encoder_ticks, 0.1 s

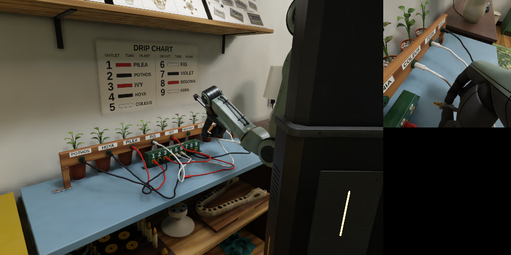R joints -42 4 118 -28 -102 91, 491 275 887, 17 37 -91, 64 -75 -19, 0, tips 21 42 128, 25 66 131, 8 54 75, -13 52 68. Torso joints 655. Base. Camera -625 328 1263, 96 2 -28, 3 -100 1
1567,2098,3385,1734,889,3079,0,21,42,128,25,66,131,8,54,75,-13,52,68,655,0,0,2048

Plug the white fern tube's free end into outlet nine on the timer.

1567,2111,3305,1766,939,3132,0,25,60,119,28,49,119,8,54,75,-13,52,68,655,0,0,2048
